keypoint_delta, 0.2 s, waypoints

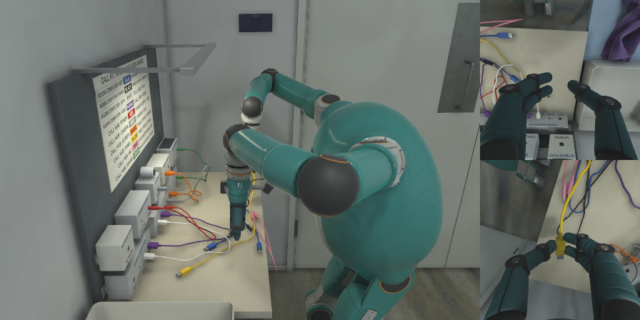R 31 534 1217, -3 100 4, -91 -1 -41, 8, tips 0 -13 145, 12 13 146, -12 13 147. L -13 500 772, -4 100 0, -2 0 -100, 23, tips 0 20 145, 12 -20 146, -12 -19 147. Base. Camera 682, 0 38 93, 100 1 0

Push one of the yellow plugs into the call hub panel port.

R476477515479499503500499501t500524487i500481491m500480491 L500500500500500496500500505t500500500i500500500m500500500 B500500500
